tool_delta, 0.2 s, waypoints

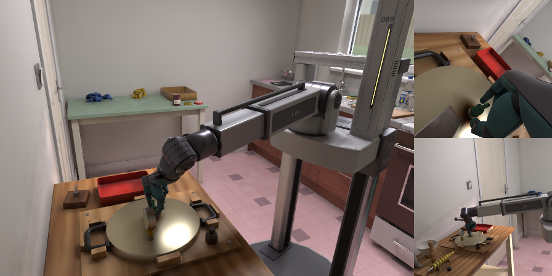R -139 479 705, 0 100 -2, -63 1 78, 14, tips 15 25 122, 15 71 123, 7 36 87, -9 31 78, -18 32 70. Base. Camera 1413, 1 35 94, 100 -3 0

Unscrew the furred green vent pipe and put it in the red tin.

R500500500499499551499t500500500i500500500m500500500r500500499l501500500 B500500500
